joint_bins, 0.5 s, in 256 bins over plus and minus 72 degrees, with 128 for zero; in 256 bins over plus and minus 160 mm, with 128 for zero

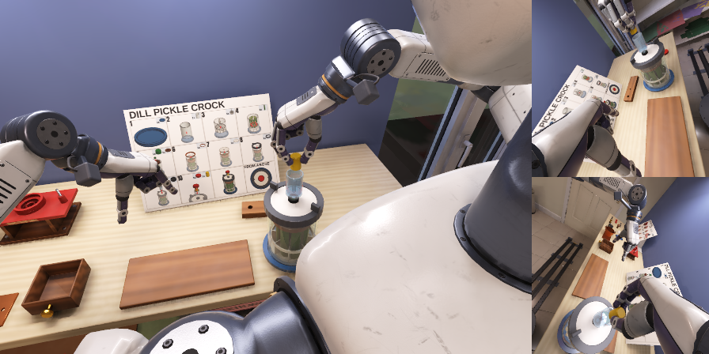R joints 98 41 -75 125 92 -69 25, 408 -24 294, 0 0 -100, 45 89 0, 13, tips 15 32 125, 23 59 125, 6 62 125, -10 42 58, -21 41 52. L joints 72 70 -60 109 107 -71 -31, 486 265 217, 0 0 -100, -39 92 0, 69, tips 15 12 123, 15 -101 125, 7 -43 74, -10 -40 66, -22 -39 59. Torso joints 749. Base. Camera 2 203 621, 72 -29 -63, -39 -92 -2

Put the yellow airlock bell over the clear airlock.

125 129 126 133 120 131 132 1 128 128 128 128 128 128 128 128 128 128 128 128 128 128 128 128 128 128 128 128 128 128 185 128 128 128 128 128 128 128 128 128 128 128 128 128 128 128 128 128 128 128
